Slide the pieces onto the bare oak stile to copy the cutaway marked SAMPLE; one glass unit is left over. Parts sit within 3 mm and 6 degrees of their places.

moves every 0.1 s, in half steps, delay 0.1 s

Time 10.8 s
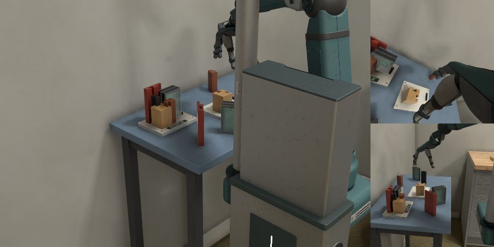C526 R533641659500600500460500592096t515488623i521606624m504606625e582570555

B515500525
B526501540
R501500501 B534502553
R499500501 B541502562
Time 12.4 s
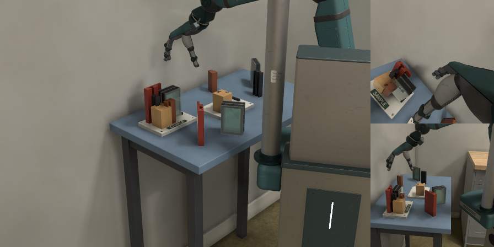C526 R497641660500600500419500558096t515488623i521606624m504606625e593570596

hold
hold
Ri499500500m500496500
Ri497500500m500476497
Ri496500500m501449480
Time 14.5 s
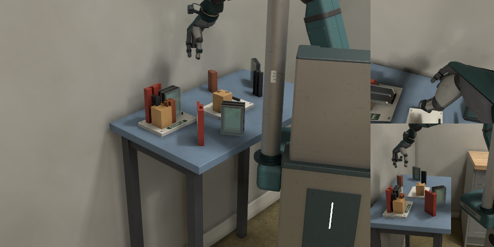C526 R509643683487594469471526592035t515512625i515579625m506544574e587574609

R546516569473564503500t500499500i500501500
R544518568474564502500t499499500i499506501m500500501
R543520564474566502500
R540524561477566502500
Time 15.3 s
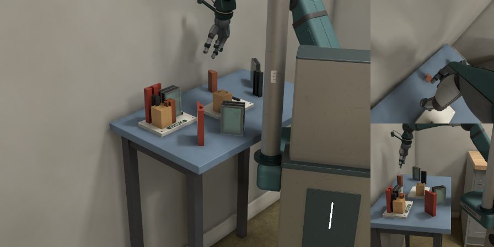C526 R523651707452581467549556567031t515515624i515578625m506543574e582583627

R518532522486548497500
R508526512492532497500
R504520504496516498500
R501510501
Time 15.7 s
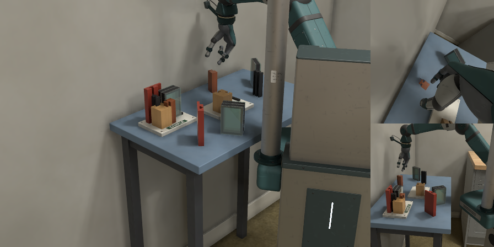C526 R526658713444580477570560539031t515515624i515578625m506543574e580588634

R501504501500502500500
R500502500
hold
hold
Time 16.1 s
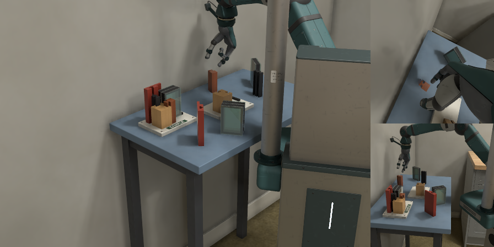C526 R526660713443580478571560536031t515515624i515578625m506543574e580589634

hold
R501510501500498500500
R500524503500496500500
R500542503500496500500
R500554500
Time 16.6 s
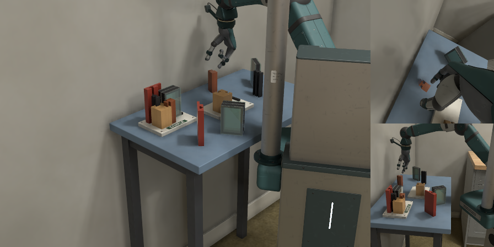C526 R526662714444580478571560537031t515515624i515578625m506543574e580589635

R501552499
R501542499
R501530501
R500520500
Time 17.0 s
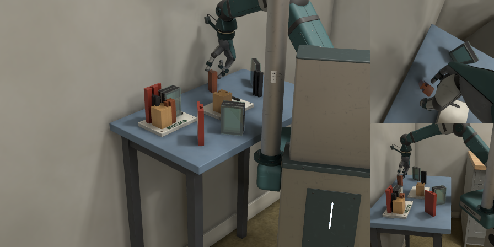C526 R526673714444580477570560538031t515515624i515578625m506543574e579591636

R500510500
hold
hold
Rt500506500i500495500
hold
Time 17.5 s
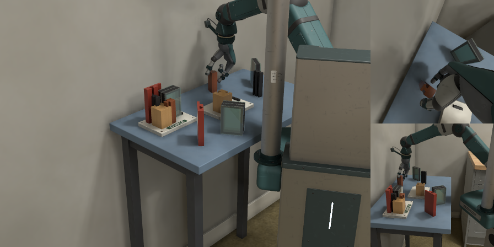C526 R526675714444580477570560538031t515515624i515578625m506543574e579592637

Ri500495500
Rt500504500i500495500
Rt500504500i500495500
Ri500495500
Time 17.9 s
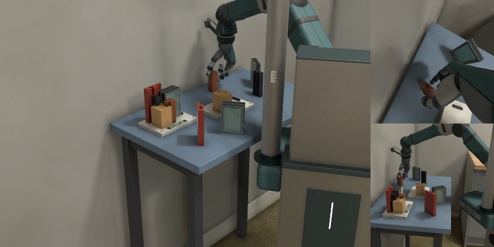C526 R526675714444580477570560538022t515521624i515572626m506543574e579592637

Rt500504500i500494500
Rt500502499i500496499
Rt501508498i501491498m500500498
Rt501516496i502484495m500500497
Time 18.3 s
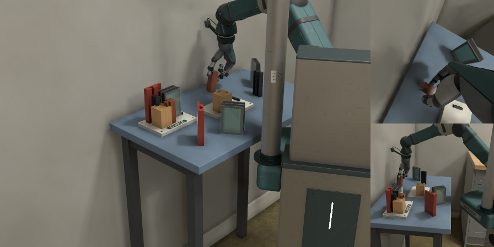C526 R526675714444580477570560538016t515524624i515568626m506543574e579592637

R500498500t501517496i502484495m500500497
R500494500t501514497i502487496m500500497
R500486500i502487496m500500497
R501474499i502486496m500500497
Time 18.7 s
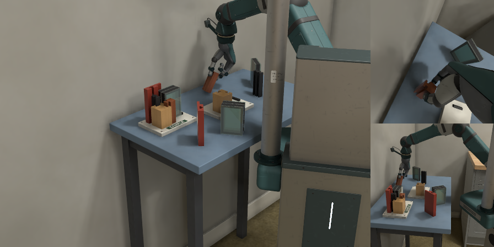C526 R526675714444580477570560538009t515529623i516564624m506543570e579591637

R501462499m500500497
R500452500t501514496i502485496m500500497
R500448500
R500456500m500500497
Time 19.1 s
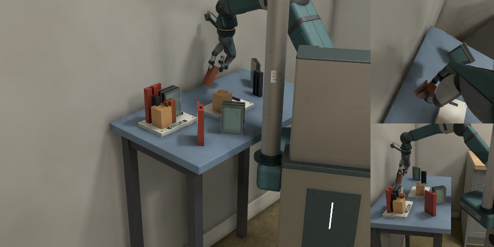C526 R526668714444580477570560538009t515529624i516563625m506543567e580590635

R500468500
R500484500
R500494500m500501498
hold
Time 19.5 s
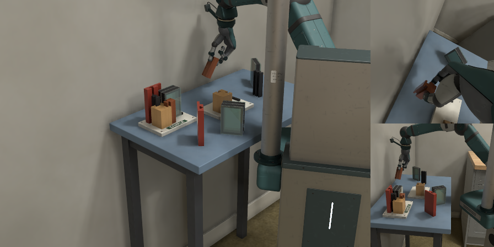C526 R526660714444580477570560538009t515529624i516563625m506543564e580589634

hold
R503490486503486500500
R507478469506470500500
R509468451508452500500
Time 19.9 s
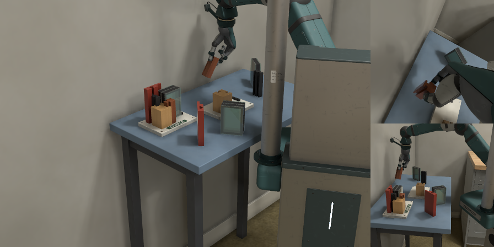C526 R526660713445580475569560541010t515529624i516563625m506544563e581588633

R509468439511440500500
R511470435513432499500
R509472434511430498500
R508478435513432496500
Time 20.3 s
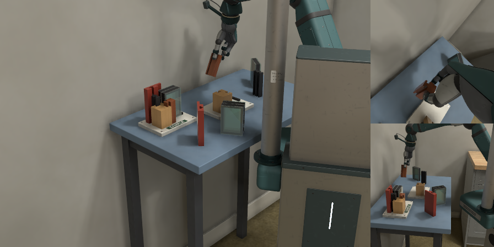C526 R530653699461583460541555573010t515529624i516563625m506544563e587578620

R509482437513432496500
R509484437514430495500
R505488438516430493500
R503492439516430493500
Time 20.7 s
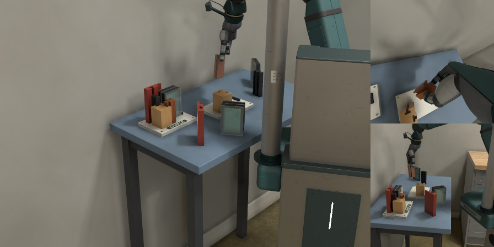C526 R533649685486588455500545589010t515529624i516563625m506544563e592572608

R503494442517430492500
R503500445517432492500
R503506448517434492500
R501508460516442493500
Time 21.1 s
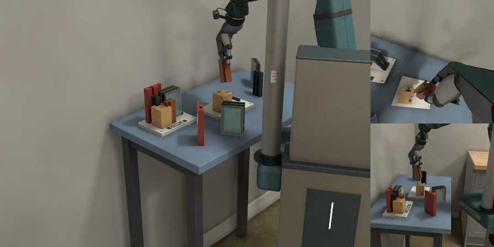C526 R535649675508593464462536585010t515529624i516563625m506544563e596570601

R499510473513454493500
R499512484507472496500
R499510493504486499500
R499506496
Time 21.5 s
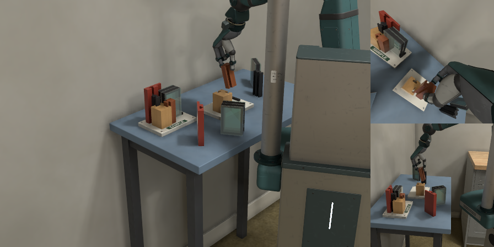C526 R536651669522595479436531571010t515529624i516563625m506544563e599569596

R499502499500498500500
hold
R500500500
hold
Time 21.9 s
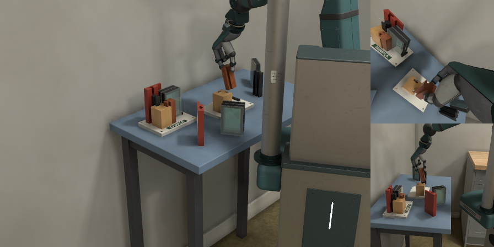C526 R536652669523595480435530569010t515529624i516563625m506544563e599569596

hold
R500506500501500501500
R497512500503500503500
R499512499
R500508500
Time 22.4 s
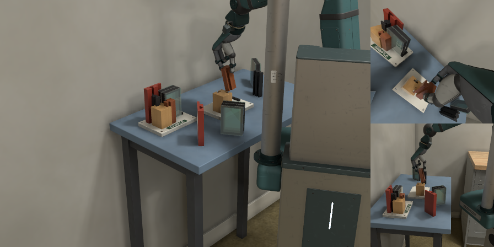C526 R535653669522596481434529570010t515529624i516563625m506544563e599569596

R497504500
R494502497
R492502497
R490500498
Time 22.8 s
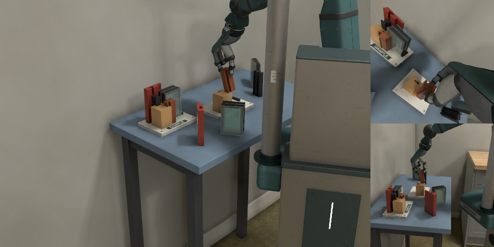C526 R535655668522596481434529570010t515529624i516563625m506544563e599569596

R490500501
R491500503
R497502503
R503504500
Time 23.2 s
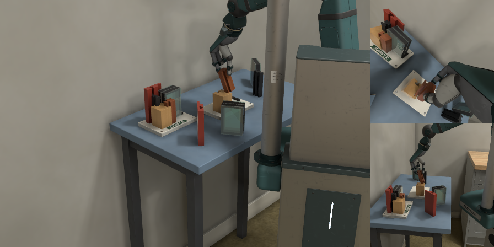C526 R533655669522596481434529569009t515529624i516563625m506544563e598569597

R506504500
R506504500
R504504499
hold
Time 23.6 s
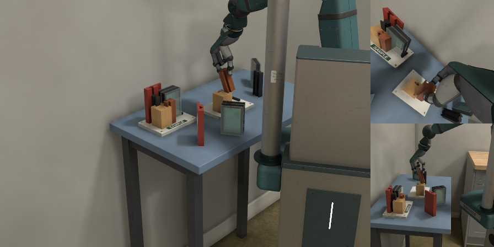C526 R534655669522596481434529570009t515529623i516563625m506544563e598569597

hold
hold
R509502497508500506500
R516502493517500512500
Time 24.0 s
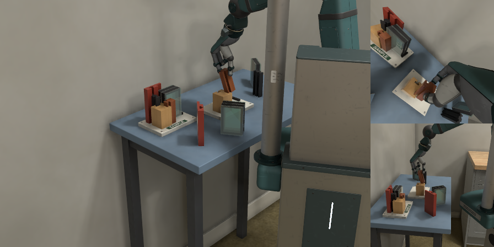C526 R534656669521596482434528570009t515529623i516563625m506544563e598569597

R522502491519502515500
R519502494519502515500
R516504496517500512500
R511504498512500507500
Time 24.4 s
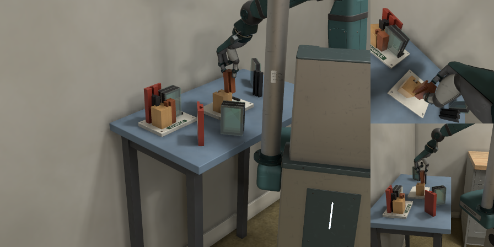C526 R537656668511599495433511573009t515529624i516563625m506544563e605568589

R507510499
R503516500
R501524501
R501530501
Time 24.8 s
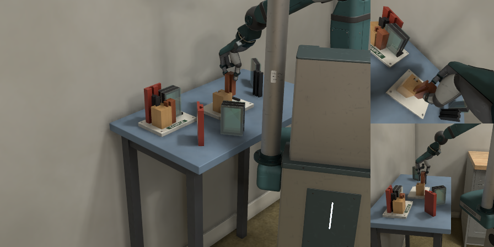C526 R538659668508600499432506573009t515529624i516563625m506544563e607568587

R503534500
R500534500
R500534500t503513497i502485495m500501500
R501534499
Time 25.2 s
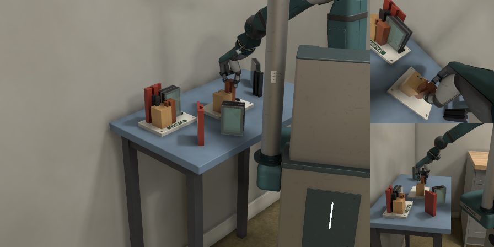C526 R538667668508600499432507573009t515529624i516563625m506545563e604568590

R501526499
R501518499
R501512499
hold
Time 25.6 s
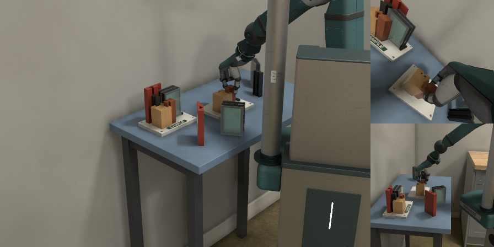C526 R538671668508600499432506573010t515530624i515563625m506545562e602568592

hold
R500500500
hold
hold
hold
R500500500
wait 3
Rt502513496i502486495
Rt501506498i501493498
Rt500499500i500501500
Rt500498500i500502500
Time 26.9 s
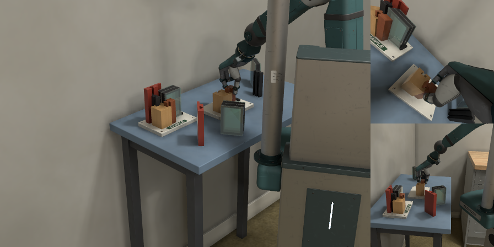C526 R538671668508600499432507573012t515528624i515564625m506545563e602568592

Rt500496500i500504500
Rt500493500i500507500m500499503
Ri500507500m500499506
Rt500496500
Rm500500506
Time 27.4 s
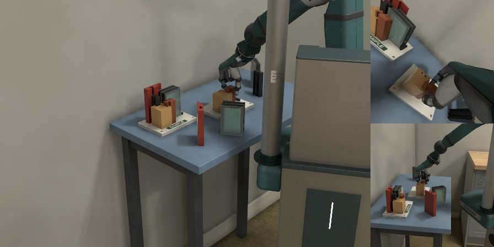C526 R538671668508600499432507573020t515523624i515570625m506544565e602568592

R500496500m500500506
R501492499
R503478500m500499503
R503462500t500498500i500502500
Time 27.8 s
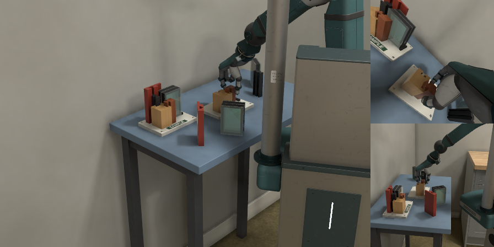C526 R538670668508600499432506573022t515521624i515573625m506544573e603568592

R516454520501502499500t500493500i500507500m500500501
R541452552504506496500
R561460577504510493500
R571466584503512492500
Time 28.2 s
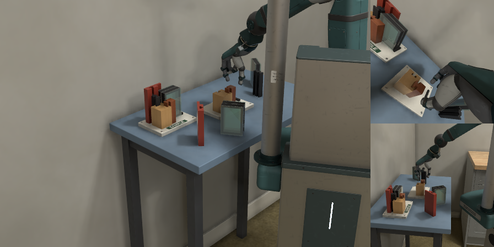C526 R544660675510599501435506576031t515515624i515579625m506544574e605568590

R573476587503512492500
R576484590503510492500
R569496583503510492500
R561506569503510494500
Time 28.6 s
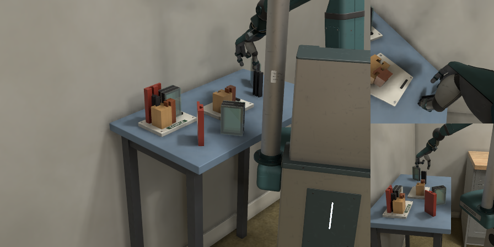C526 R556656691515599501441508580032t515514624i515579625m506544574e603568595

R544514547502508496500
R526518525
R514514512501502499500
R507506504
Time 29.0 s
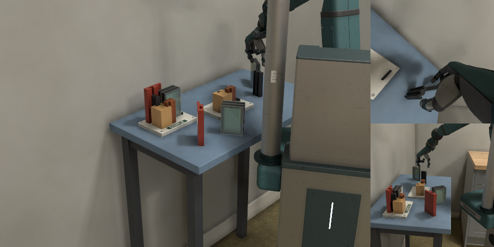C526 R565658702518598501446509583032t515514624i515580625m506544574e602570602

hold
R501502501
hold
R500500500
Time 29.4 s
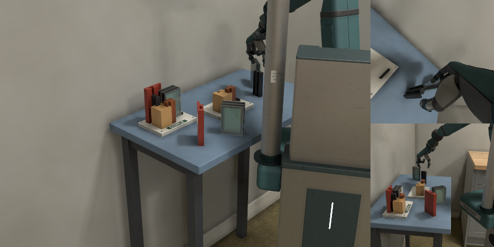C526 R565659702518598501446509584032t515514624i515580625m506544574e602570602

hold
R499506499
R499518499
R499528499
R500536500
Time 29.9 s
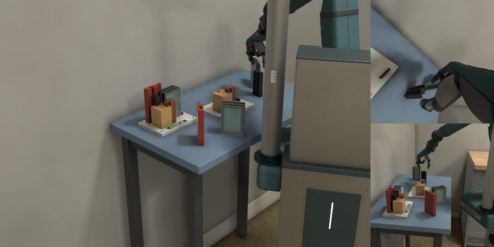C526 R565661702518598501446509584032t515514624i515580625m506544574e601570604

R500532500500500500500
R500526500
R499520499
R500516500
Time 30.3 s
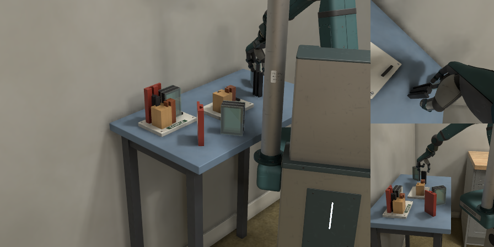C526 R565668702518598501446509584032t515514624i515580625m506544574e600571606

R500510500
hold
hold
R500500500t501506500i500495500
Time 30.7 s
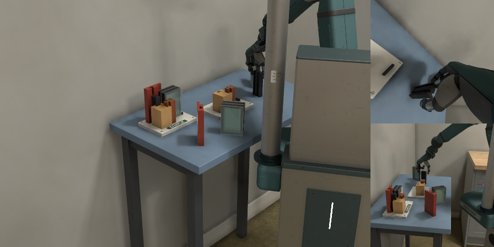C526 R565670702518598501446509584032t515514624i515580625m506544574e600571607

hold
hold
Rt500503500i500496500
Rt500503500i500496500
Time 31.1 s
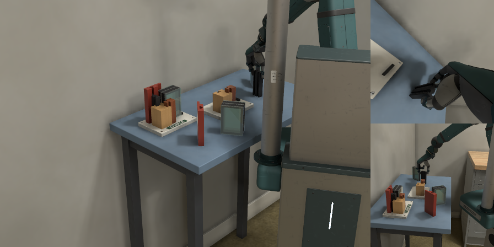C526 R565670702518598501446509584025t515520624i515575625m506544574e600571607

Ri500496500
Rt500503500i500496500
Rt500503500i500496500
Ri500499500
Ri500497500
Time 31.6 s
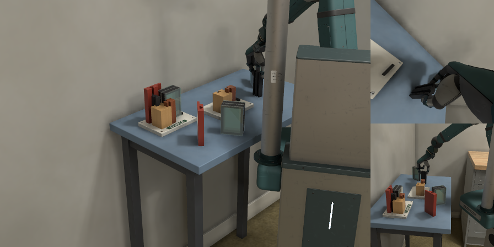C526 R565670702518598501446509584020t516522624i515571625m506544574e600571607

Rt500509499i501490498m500500497
Rt501516497i502483496
Rt501517496i502483495m500500497
R500494500t501518495i502481495m500500497
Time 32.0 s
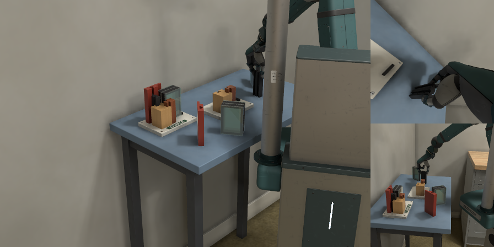C526 R565670702518598501446509584018t515524624i515569625m507544572e600571607

R500486500t501518495m500500497
R500472500m500500497
R500460500m500500497
R500450500
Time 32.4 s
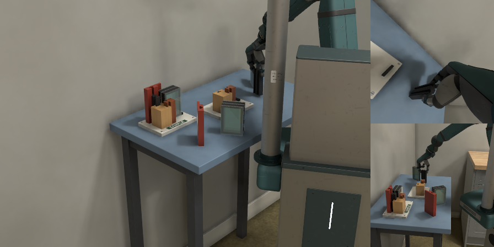C526 R565666702518598501446509584017t516524624i514569625m507544568e601570605

R501448499m500500497
R500456500
R500470500m500500497
R501484501
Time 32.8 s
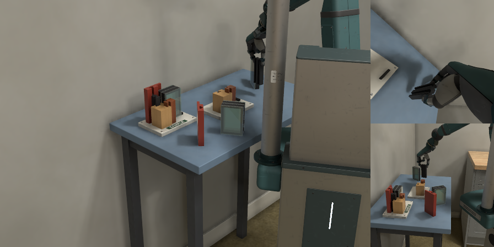C526 R565656702518598501446509584017t516524624i514569625m507544565e602569601

hold
R500498500m500501499
hold
hold
R499498499
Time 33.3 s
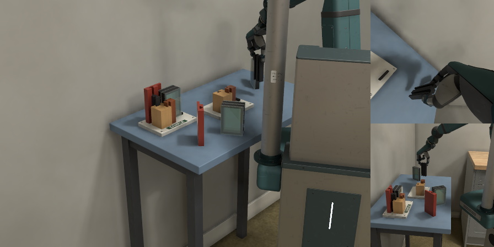C526 R565655702518598501446509584017t516525624i514569625m507545563e602569601

R480488494501498501500
R458476484503496506500
R432466465505492509500
R416460445507488510500
